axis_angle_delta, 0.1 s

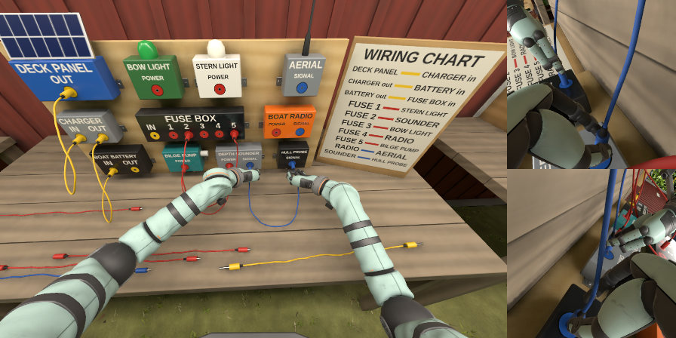R 639 -156 75, 96 4 -28, -4 100 1, 11, tips 13 23 105, 13 56 105, 6 37 62. L 644 11 70, 86 4 -51, -5 100 0, 1, tips 13 -28 104, 16 -48 105, 5 -37 57. Base. Head 0 36. Camera 153 -1 561, 72 0 -70, 0 -100 0

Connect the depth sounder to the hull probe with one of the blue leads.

right position: 0.0 0.0 0.0; gripper: 1.1; thumb: 0.0 0.0 0.0; index: 0.0 0.1 0.0; middle: 0.0 0.0 0.0
left position: 0.0 0.0 0.4; rotation: -0.06 1.00 0.00 7.4; gripper: 0.0; thumb: 0.2 -1.4 -0.5; index: 0.1 1.5 -0.6; middle: 0.0 0.0 -0.1
base: 0.0 0.0 0.0
head: -0.1 -0.1
